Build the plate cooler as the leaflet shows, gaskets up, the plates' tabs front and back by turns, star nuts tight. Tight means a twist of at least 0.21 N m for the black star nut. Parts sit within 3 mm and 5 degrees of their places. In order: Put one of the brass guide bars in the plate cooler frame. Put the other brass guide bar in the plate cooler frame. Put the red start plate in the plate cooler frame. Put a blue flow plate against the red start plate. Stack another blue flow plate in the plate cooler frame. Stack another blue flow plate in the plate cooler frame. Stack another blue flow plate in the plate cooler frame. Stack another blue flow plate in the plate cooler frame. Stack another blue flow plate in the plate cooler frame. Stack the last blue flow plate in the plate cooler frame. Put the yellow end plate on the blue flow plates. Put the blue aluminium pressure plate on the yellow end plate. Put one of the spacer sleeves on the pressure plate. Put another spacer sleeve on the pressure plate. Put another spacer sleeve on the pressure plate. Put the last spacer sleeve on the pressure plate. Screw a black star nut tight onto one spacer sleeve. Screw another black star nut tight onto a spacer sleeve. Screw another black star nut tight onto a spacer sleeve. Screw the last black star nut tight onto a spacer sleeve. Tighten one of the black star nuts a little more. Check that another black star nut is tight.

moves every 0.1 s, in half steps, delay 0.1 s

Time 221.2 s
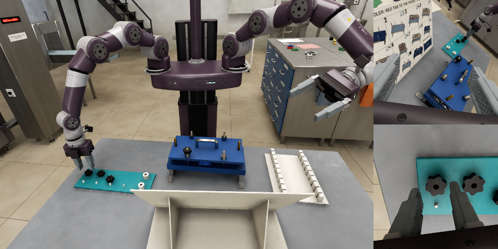C531 R387652416500600500600500503039e412538449 L578569385411541479466472590093e595511446

R500532500
R501522501
R500510503
R500502503
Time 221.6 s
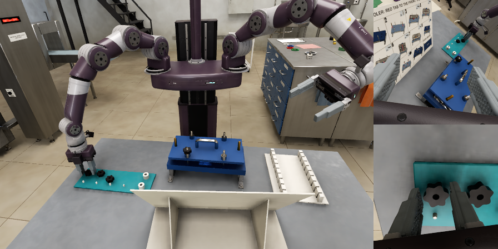C531 R387658416500600500600500506039e412544448 L578569385411541479466472590093e595511446

hold
R500498500499500501461
hold
hold
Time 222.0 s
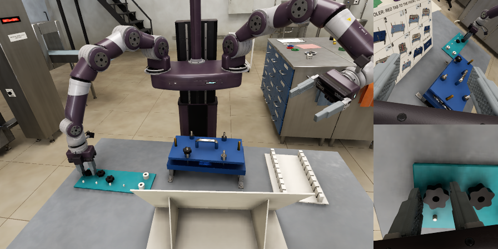C531 R387659416500600500600500506032e412544448 L578569385411541479466472590093e595511446

R500498503
R500496503
R500480503
R500464503
